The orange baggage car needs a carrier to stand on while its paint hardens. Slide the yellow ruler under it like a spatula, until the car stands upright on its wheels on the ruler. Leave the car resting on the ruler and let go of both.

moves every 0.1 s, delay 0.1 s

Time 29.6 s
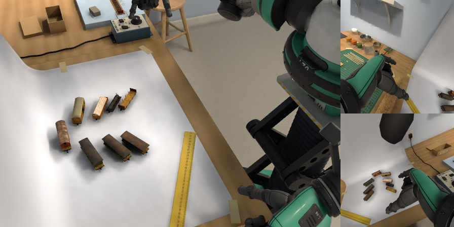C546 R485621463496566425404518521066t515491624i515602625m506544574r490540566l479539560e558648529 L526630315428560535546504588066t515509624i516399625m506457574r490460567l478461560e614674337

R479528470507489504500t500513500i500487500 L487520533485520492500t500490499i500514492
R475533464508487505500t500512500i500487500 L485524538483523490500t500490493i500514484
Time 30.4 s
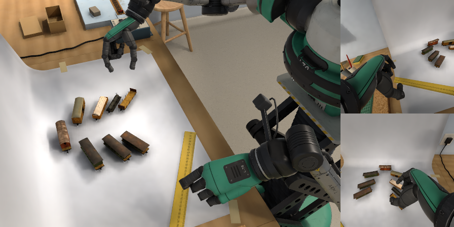C546 R464647434513582444401506486030t515515624i515576625m506544574r490540566l478539559e539641522 L515650346473592529592516535032t515486609i516422607m506457574r490460566l479461560e614668328

R463521460508486506500t501517497i501482497m500500497r500501498l501500499 L484526544482524490500t501496498i501503499m500500499r500500499l500500499
R468518466507488506500t500501500i499501500m500500499r500500499l500500501 L485528543482524490500t501500499i500498501m500500501r500500501l500501500
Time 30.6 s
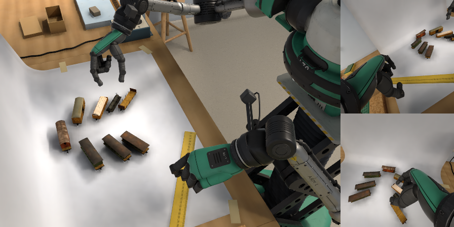C546 R456652425516586451403503475025t515518624i516573625m506543575r490540566l478539559e532643512 L513656355485597520598512516028t516483608i516424607m507457574r490460566l479461559e608665326

R474514473506491505500t500497501l500500501 L486531541483524490500t500501499
R484508483504494503500m500500502r500500501 L490531531487518493500
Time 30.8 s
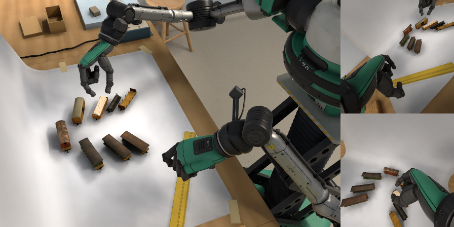C546 R450656419517589457406501467019t515523624i515569625m506543573r490540565l479539559e526644502 L510662364494599509600506498027t516483607i517424607m506457574r490460566l478461559e601663326

R493503492t500498500i500503500 L494529517494509497500
L499521506498503499500
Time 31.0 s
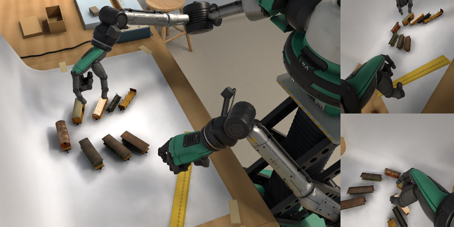C546 R447658416517590460407501463026t515518625i515575625m506543574r490540566l478539560e523643497 L508668369500600501599500486029t516483607i516423608m506457575r490460567l478461559e596662327

L500512502
L500505501
